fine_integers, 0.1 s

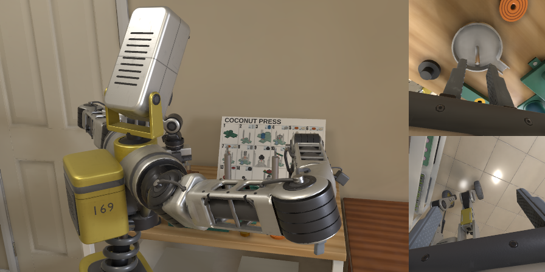R 329 -270 214, 0 0 -100, -7 -100 0, 110. L 290 388 117, 0 0 -100, 97 -23 0, 30. Base. Camera -223 -931 720, 41 86 -30, 90 -44 -3
32948,-27003,21446,-31379,1170,-8,11000,28998,38847,11694,24639,19453,39,3002,0,0,0

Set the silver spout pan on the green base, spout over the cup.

32963,-27004,21440,-31379,1170,-5,11000,28999,38846,11394,24650,19457,42,3002,1,2,2
